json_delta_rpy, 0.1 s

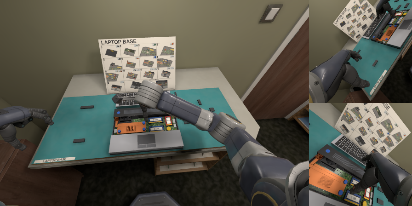R 491 1 949, 0 0 -100, 100 0 0, 71, tips 15 -12 123, 16 105 124, 6 44 74, -10 40 66, -21 40 59. L 348 357 1042, 0 0 -100, -91 42 0, 80, tips 14 1 125, 24 -94 126, 7 -95 125, -10 -40 66, -21 -39 60. Base. Camera 110 -5 1429, 65 -6 -76, -9 -100 0

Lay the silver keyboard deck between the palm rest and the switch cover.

{"right": {"position": {"x": 7.0, "y": -8.4, "z": -1.1}, "grip": 0.53, "thumb": {"thumb_x": 0.0, "thumb_y": 2.1, "thumb_z": 0.3}, "index": {"index_x": -0.1, "index_y": -3.0, "index_z": 0.3}}, "left": {"position": {"x": 8.4, "y": -5.2, "z": -3.0}, "rotation": {"roll": 0.0, "pitch": 0.0, "yaw": 1.0}, "grip": 0.62, "thumb": {"thumb_x": 0.0, "thumb_y": -2.0, "thumb_z": 0.0}, "index": {"index_x": 0.0, "index_y": 2.2, "index_z": 0.0}, "middle": {"middle_x": 0.0, "middle_y": 2.0, "middle_z": 0.0}}}
